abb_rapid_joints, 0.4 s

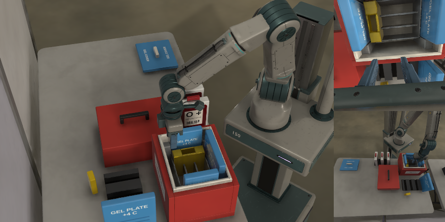R joints -21 20 -52 118 20 51 -3, 438 -168 272, 0 0 -100, 65 76 0, 44. Torso joints 526. Base. Camera 1238 435 1391, -56 -44 -70, -61 79 -1
MoveAbsJ [-20.6,19.9,-52.4,117.7,20.1,51.3,-2.6], vmax, fine, tool0;
g_MoveTo 43.6;
Set_torso [525.6];
Set_base [0.0,0.0,0.0];

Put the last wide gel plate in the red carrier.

MoveAbsJ [-15.8,35.0,-45.9,98.9,29.1,58.1,-0.2], vmax, fine, tool0;
Set_base [-0.1,0.0,0.0];
